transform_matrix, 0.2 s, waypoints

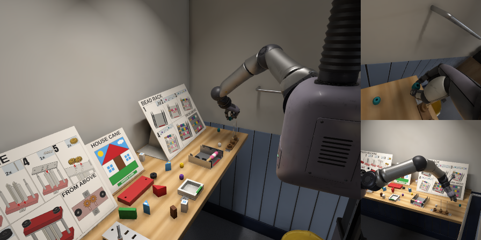R 360 -604 109, 19 -32 -93, -87 -50 -1, 5, tips 13 26 104, 14 50 105, 6 38 53, -8 35 47. Base. Camera 148 480 522, 40 -84 -36, -91 -42 -2
matrix: 0.461 -0.867 0.192 0.360 -0.805 -0.499 -0.320 -0.604 0.374 -0.007 -0.928 0.109; gripper: 0.005; thumb: 0.013 0.026 0.104; index: 0.014 0.050 0.105; middle: 0.006 0.038 0.053; ring: -0.008 0.035 0.047
base: 0.000 0.000 0.000

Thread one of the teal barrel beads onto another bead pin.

matrix: 0.460 -0.868 0.188 0.337 -0.806 -0.497 -0.321 -0.552 0.372 -0.004 -0.928 0.138; gripper: 0.000; thumb: 0.014 0.037 0.101; index: 0.015 0.039 0.101; middle: 0.005 0.038 0.053
